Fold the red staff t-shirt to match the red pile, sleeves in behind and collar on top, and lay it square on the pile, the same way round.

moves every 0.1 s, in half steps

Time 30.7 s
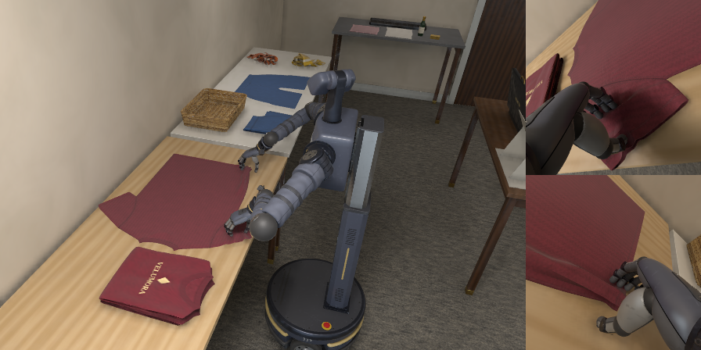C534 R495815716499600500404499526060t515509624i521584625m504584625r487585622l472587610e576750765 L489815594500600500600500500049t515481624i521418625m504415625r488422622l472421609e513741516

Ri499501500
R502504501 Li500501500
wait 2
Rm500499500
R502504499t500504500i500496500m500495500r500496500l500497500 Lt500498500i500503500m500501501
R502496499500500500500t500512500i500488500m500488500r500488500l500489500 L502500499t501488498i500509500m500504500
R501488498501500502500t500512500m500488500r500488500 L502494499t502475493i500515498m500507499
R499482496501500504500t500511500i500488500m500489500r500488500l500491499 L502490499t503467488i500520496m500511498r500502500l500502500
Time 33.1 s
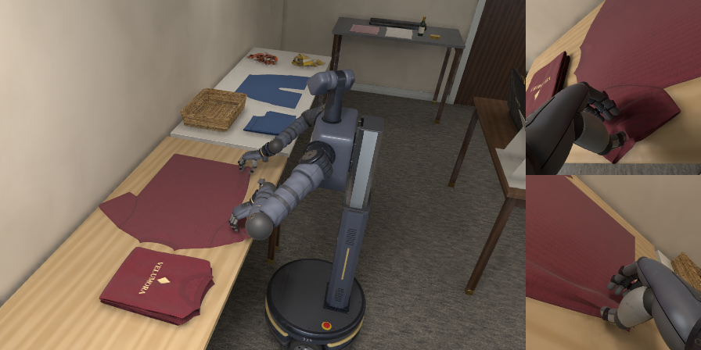C534 R491809703477597506406477526029t515525625i521569626m504568625r487569622l472571609e573760760 L491809597500600500600500508028t515475624i521432626m504432626r488431622l472429609e509744520

R499506490503500512500 L506502515500490500500
R501510496502500508500 L506506513500490500500
R502514499501500504500 L505506511500492500500
R500514500501500504500 L504506507500494500500
R500510500 L501504504
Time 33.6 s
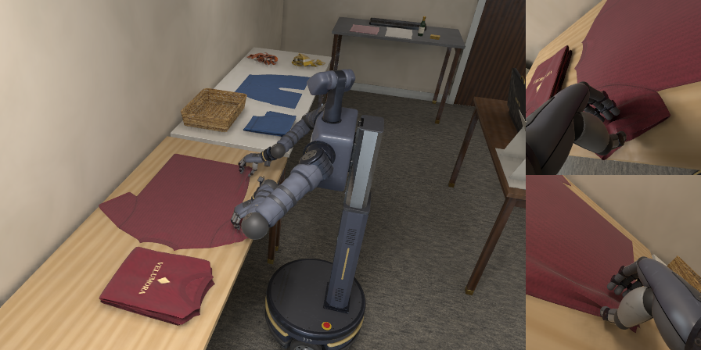C534 R491812701470595508408469525029t515525625i521569626m504568625r487569622l472571609e574763758 L492811601500600500599500516028t515475624i521432626m504432626r488431622l472429609e506749526

L501502502
hold
hold
R500492492
R499486482
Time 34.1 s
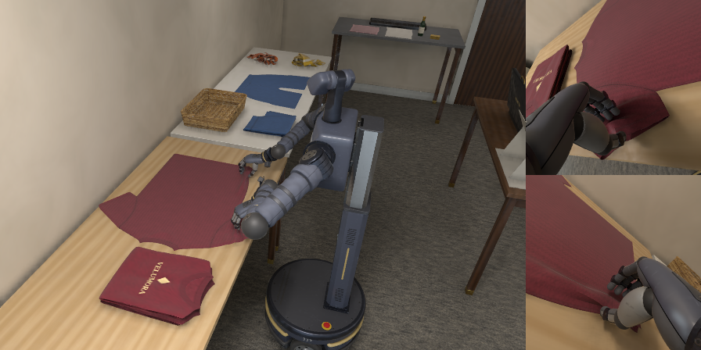C534 R491811700470595508408469525029t515525625i521569626m504568625r487569622l472571609e574763758 L493811601500600500599500517028t515475624i521432626m504432626r488431622l472429609e506749526

R496490470
R494498464e472518481
R496502464
R495504468
R497512482
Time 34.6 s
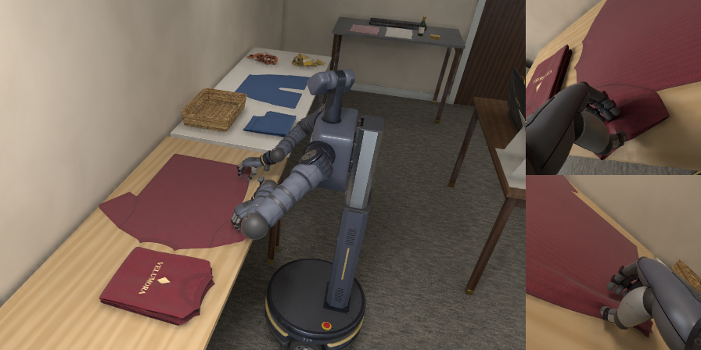C534 R490811691470595508408469525029t515525625i521569626m504568625r487569622l472571609e568768752 L492811601500600500599500517028t515475624i521432626m504432626r488431622l472429609e506749526

R501514496
R502510499
R500504500
hold
Rt500500499
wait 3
R500502500
hold
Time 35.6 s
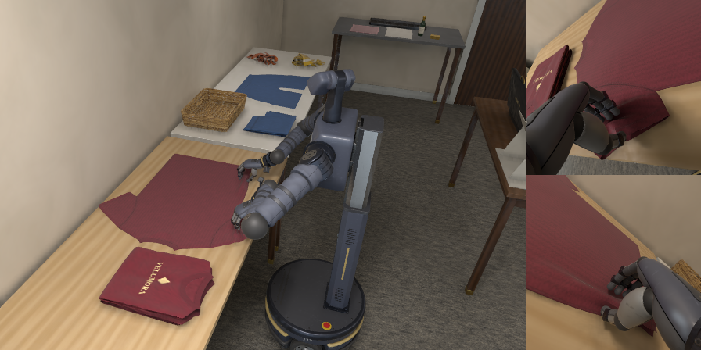C534 R490813691470595508408469525028t515526624i521569626m504568625r487569622l472571609e568769752 L493811601500600500599500517028t515475624i521432626m504432626r488431622l472429609e506749526

hold
hold
R504502499t500499501
R508502498
R510500497
R510502497
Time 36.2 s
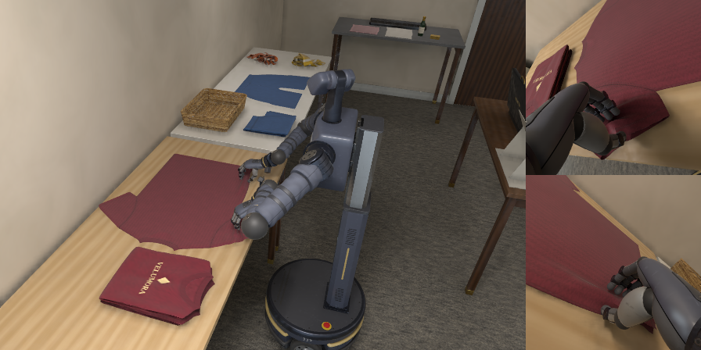C534 R492813691470595508408469525027t515527624i521569626m504568625r487569622l472571609e568770752 L493811601500600500599500517028t515475624i521432626m504432626r488431622l472429609e506749526

R510502497
R510502497t500497501
R510502497
R510502497t499496501
R510502497t499495500
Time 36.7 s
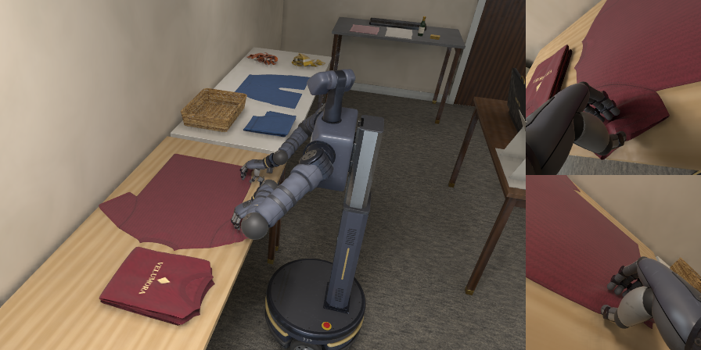C534 R494813690470595508408469525026t515527625i521569626m504568625r487569622l472571609e570770752 L493811601500600500599500517028t515475624i521432626m504432626r488431622l472429609e506749526

R510504497
R510504497t500495500
R510502497
R508502498t500494501
hold
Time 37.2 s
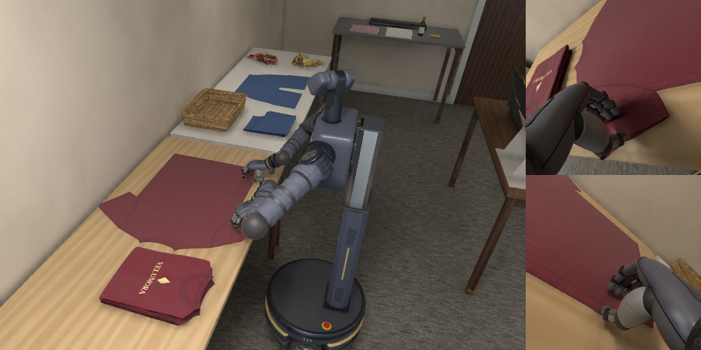C534 R496813689470595508408469525027t515526624i521569626m504568625r487569622l472571609e571770752 L493811601500600500599500517028t515475624i521432626m504432626r488431622l472429609e506749526

hold
hold
R500494500t500494501
R500486500
R501482502499500498500t500498500
R499484504499500496500t500503500
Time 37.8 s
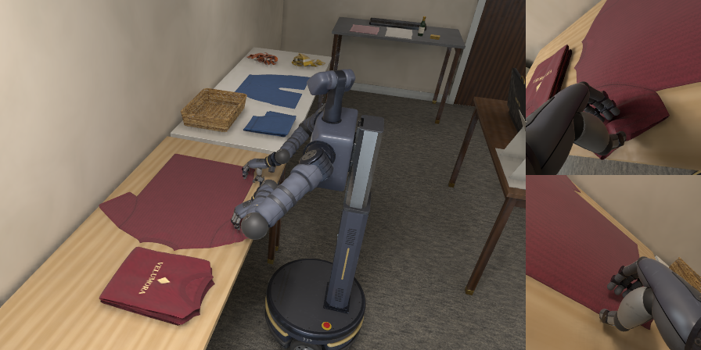C534 R496811690471595508408470525033t515521625i521569626m504568625r487569622l472571609e571770752 L493811601500600500599500517028t515475624i521432626m504432626r488431622l472429609e506749526

R497490519497500490500t500504500
R495494541495500483500
R496496561495500481500
R497496573495500481500
R498496571493500481500
